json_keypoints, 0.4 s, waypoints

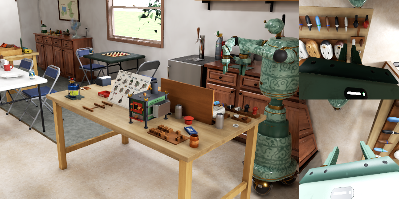R 429 -167 244, 0 0 -100, 40 91 0, 66. L 398 280 330, 0 0 -100, -57 82 0, 14. Base. Camera 1033 2601 872, 3 -95 -31, -100 -3 0
{"right": {"points": [428.8, -167.5, 364.2, 411.3, -206.9, 244.2, 446.1, -127.9, 244.3]}, "left": {"points": [397.8, 280.1, 449.8, 388.5, 293.5, 329.7, 407.7, 265.8, 329.9]}, "base": [0.0, 0.0, 0.000]}

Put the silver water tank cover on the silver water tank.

{"right": {"points": [427.9, -167.0, 364.7, 410.5, -206.5, 244.7, 445.4, -127.5, 244.7]}, "left": {"points": [396.8, 280.5, 450.1, 387.6, 293.9, 330.0, 406.8, 266.2, 330.2]}, "base": [52.9, -35.9, 0.085]}
